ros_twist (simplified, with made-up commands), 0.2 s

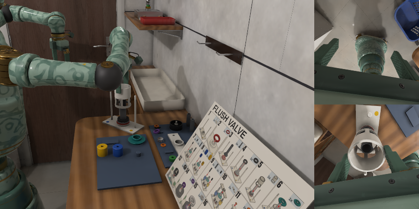R 479 -300 183, 0 0 -100, -90 -44 0, 69. L 456 161 201, 0 0 -100, 0 -100 0, 110. Base. Camera -232 -1150 594, 68 61 -40, 68 -73 3

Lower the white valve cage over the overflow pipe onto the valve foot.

right_twist: {linear: {x: -0.002, y: 0.003, z: -0.131}, angular: {x: 0.00, y: 0.00, z: 0.00}}
right_gripper: {position: 0.064}
left_twist: {linear: {x: 0.000, y: 0.000, z: 0.000}, angular: {x: 0.00, y: 0.00, z: 0.00}}
left_gripper: {position: 0.110}
cmd_vel: {linear: {x: 0.000, y: 0.000}, angular: {z: 0.00}}
